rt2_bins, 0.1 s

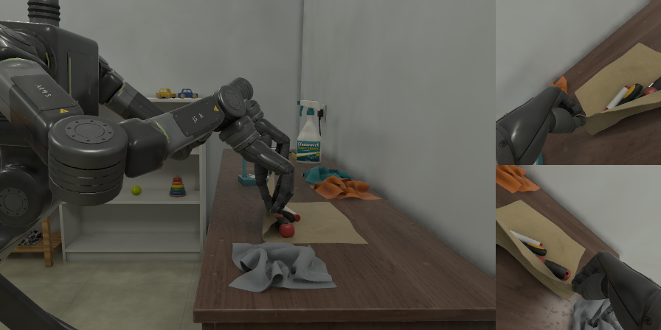R 519 -173 877, 0 0 -100, 100 -1 0, 0, tips 12 40 125, 19 48 125, 3 49 126, -13 47 121, -28 49 110. L 548 78 901, -1 0 -100, -100 0 1, 0, tips 15 -42 125, 21 -54 127, 3 -48 126, -13 -47 122, -27 -49 110. Base. Camera 429 -964 1108, 5 98 -18, 100 -4 1

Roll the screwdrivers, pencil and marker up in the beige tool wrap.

0 132 128 128 127 129 128 255 128 128 128 128 128 128 128 128 128 128 128 128 128 128 128 132 128 126 128 129 127 255 128 128 128 128 128 128 128 128 128 128 128 128 128 128 128 128 128 128
